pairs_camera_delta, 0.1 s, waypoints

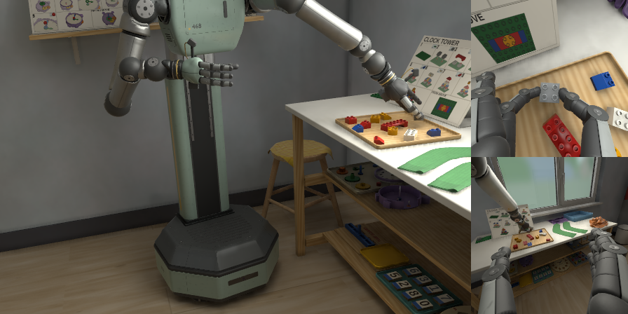R -15 -261 1427, 99 5 -11, -12 36 -92, 126, tips 0 -75 145, 23 74 147, 0 74 147, -23 74 147. L 628 -151 1626, 69 72 12, -22 36 -91, 24, tips 0 22 144, 23 -89 140, 0 -20 145, -23 -89 140. Base. Camera 1253, -7 -94 -34

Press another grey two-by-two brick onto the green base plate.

R: position x=+0 y=+0 z=+0 rotation rx=-0.1 ry=+0.0 rz=+0.0 | L: position x=-33 y=-39 z=+57 rotation rx=+0.6 ry=+6.3 rz=+2.2 grip=-15 thumb thumb_x=+0 thumb_y=-31 thumb_z=-15 index index_x=+0 index_y=+9 index_z=+4 middle middle_x=+0 middle_y=+44 middle_z=-28 ring ring_x=+0 ring_y=+8 ring_z=+4 | base forward=+0 left=+1 turn_left=+0.0
